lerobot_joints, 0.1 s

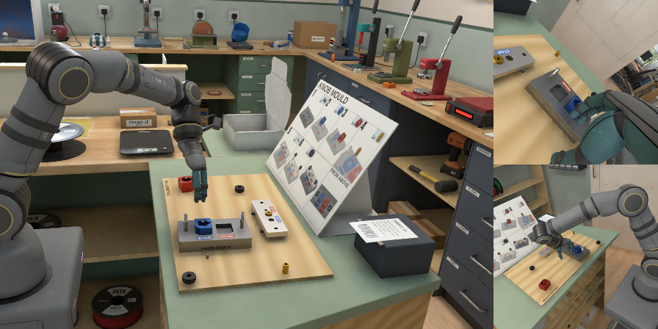R joints -6 23 32 94 -41 91 135, 434 116 944, 2 0 -100, 3 -100 0, 50, tips 13 8 105, 20 71 106, 5 71 106. Torso joints 474. Base. Camera 305 -785 1398, 24 89 -39, 97 -23 5
{"j1.pos": -5.5, "j2.pos": 22.9, "j3.pos": 32.3, "j4.pos": 94.3, "j5.pos": -41.4, "j6.pos": 91.4, "j7.pos": 135.3, "grip.pos": 62, "thumb_x.pos": 12.8, "thumb_y.pos": 8.1, "thumb_z.pos": 104.6, "index_x.pos": 19.9, "index_y.pos": 70.7, "index_z.pos": 105.5, "middle_x.pos": 5.2, "middle_y.pos": 71.0, "middle_z.pos": 105.8, "t1.pos": 473.6, "forward.pos": 0.0, "left.pos": 0.0, "turn_left.pos": 0.0}

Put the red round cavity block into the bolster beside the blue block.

{"j1.pos": -16.5, "j2.pos": 34.3, "j3.pos": 35.9, "j4.pos": 80.2, "j5.pos": -44.7, "j6.pos": 99.9, "j7.pos": 139.7, "grip.pos": 63, "thumb_x.pos": 12.9, "thumb_y.pos": 7.8, "thumb_z.pos": 104.6, "index_x.pos": 19.8, "index_y.pos": 71.3, "index_z.pos": 105.5, "middle_x.pos": 5.1, "middle_y.pos": 71.6, "middle_z.pos": 105.7, "t1.pos": 474.1, "forward.pos": 0.1, "left.pos": 0.0, "turn_left.pos": 0.0}
